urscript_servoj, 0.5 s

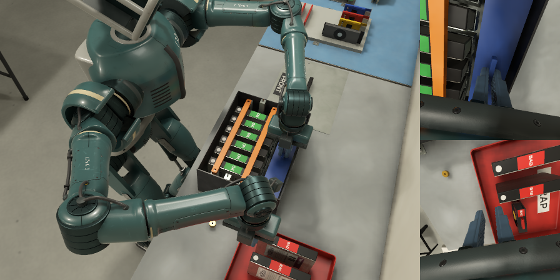R joints 123 55 -121 99 -72 85 129, 464 -303 189, 0 0 -100, 100 -1 0, 18. L joints 98 14 -100 86 -82 83 -19, 469 7 121, 1 0 -100, 100 -1 1, 7. Torso joints 367. Base. Camera 514 -627 1017, -23 54 -81, 92 39 -1
servoj([2.1531, 0.9550, -2.1146, 1.7237, -1.2554, 1.4789, 2.2457]) # right
rq_move(213) # right
servoj([1.7133, 0.2423, -1.7377, 1.5086, -1.4318, 1.4413, -0.3363]) # left
rq_move(239) # left
set_torso([0.367])
set_base([0.000, 0.000, 0.0000])

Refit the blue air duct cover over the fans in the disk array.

servoj([1.7120, 0.2448, -1.7388, 1.5124, -1.4343, 1.4395, -0.3351]) # left
rq_move(195) # left
set_base([0.000, 0.000, 0.0002])
